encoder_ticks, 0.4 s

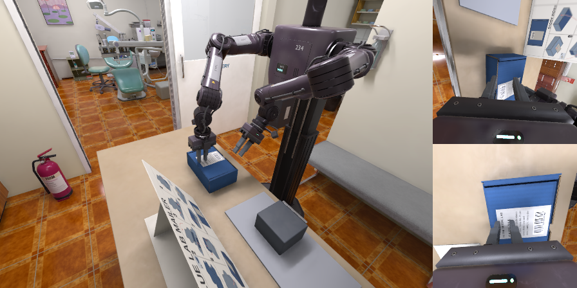R joints 93 -1 -127 61 -57 18 68, 562 -19 85, 3 0 -100, -100 1 -3, 20. L joints 92 20 -122 122 -70 -55 102, 433 73 135, 66 -1 -75, 75 -1 66, 35. Torso joints 858. Base. Camera 880 582 635, -45 -69 -57, -85 53 2
3104,2039,607,2743,1395,2249,2817,20,3099,2270,662,3436,1250,1427,3212,35,858,0,0,2048

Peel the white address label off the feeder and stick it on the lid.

3097,2035,603,2732,1398,2254,2813,20,3200,2486,611,3541,1390,1482,3001,58,858,0,0,2048
